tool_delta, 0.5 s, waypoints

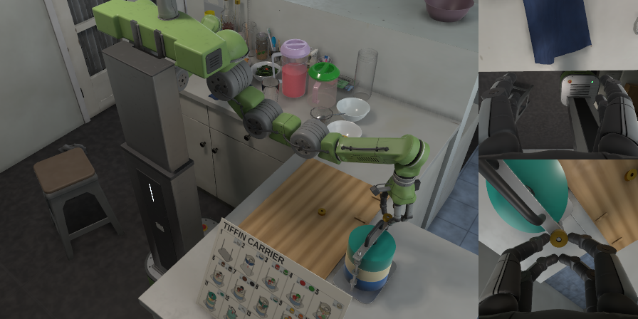R 417 1049 913, 0 100 0, -18 0 98, 26, tips 18 -20 147, 18 22 148, -18 8 143, -18 -8 143. L -160 1102 1852, 0 100 0, 75 0 -66, 126, tips 18 74 147, 18 -74 147, -18 -74 147, -18 74 147. Base. Camera 1253, -3 66 75, 100 5 0

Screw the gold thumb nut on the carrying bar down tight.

R510518500500499360506t500495499i500501500m500513503r500487503 L500500500500500500500 B500500500
